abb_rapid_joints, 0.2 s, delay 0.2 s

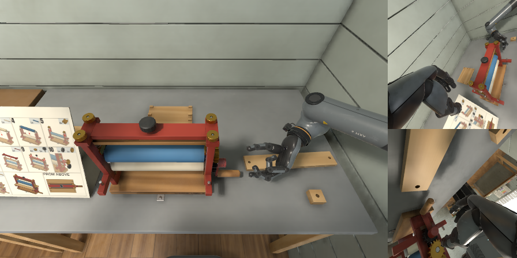R joints 39 75 -56 98 147 -89 137, 406 -180 119, -7 100 -5, -84 -8 -53, 51, tips 16 9 125, 27 87 126, 6 66 118, -13 40 66. L joints 87 137 -55 129 140 -72 -14, 375 350 448, 1 0 -100, -82 57 -1, 37, tips 17 -20 124, 26 -74 125, 6 -74 125, -13 -40 67. Torso joints 621. Base. Head 0 50. Camera 127 0 611, 64 0 -77, 0 -100 0
T_ROB_R: MoveAbsJ [39.1,74.8,-55.8,98.2,146.9,-89.3,137.4], vmax, fine, tool0;
T_ROB_R: g_MoveTo 51.0;
T_ROB_R: Set_thumb [16.1,8.7,124.8];
T_ROB_R: Set_index [27.1,86.7,126.5];
T_ROB_R: Set_middle [5.6,65.8,118.1];
T_ROB_R: Set_ring [-13.1,40.1,66.4];
T_ROB_L: MoveAbsJ [87.0,137.1,-54.6,129.0,139.7,-71.8,-14.0], vmax, fine, tool0;
T_ROB_L: g_MoveTo 37.3;
T_ROB_L: Set_thumb [16.9,-20.1,123.9];
T_ROB_L: Set_index [26.0,-73.8,125.1];
T_ROB_L: Set_middle [5.6,-73.9,124.5];
T_ROB_L: Set_ring [-13.1,-40.0,66.7];
Set_torso [620.7];
Set_base [0.0,0.0,0.0];
Set_head [-0.1,50.5];

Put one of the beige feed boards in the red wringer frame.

T_ROB_R: g_MoveTo 70.9;
T_ROB_R: Set_thumb [16.8,-12.5,122.1];
T_ROB_R: Set_index [28.8,105.0,123.9];
T_ROB_R: Set_middle [5.6,44.2,76.4];
T_ROB_R: Set_ring [-13.3,40.3,65.8];
T_ROB_L: g_MoveTo 37.4;
T_ROB_L: Set_thumb [17.5,-19.8,123.5];
T_ROB_L: Set_index [25.8,-73.8,125.2];
T_ROB_L: Set_middle [5.6,-73.7,124.5];
T_ROB_L: Set_ring [-13.2,-40.0,66.8];
